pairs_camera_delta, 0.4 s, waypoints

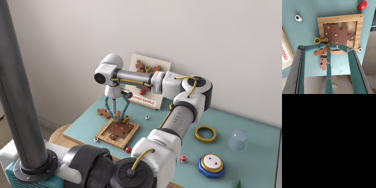R -113 114 1170, 1 79 61, -88 30 -36, 22, tips 0 -20 200, 8 4 200, -20 11 200. Camera 1671, -1 -79 -62

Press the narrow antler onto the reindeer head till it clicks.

rotation rx=+0.0 ry=+0.1 rz=+0.1 grip=-16 thumb thumb_x=+0 thumb_y=+10 thumb_z=+0 index index_x=-5 index_y=-3 index_z=+0 middle middle_x=+8 middle_y=-5 middle_z=+0
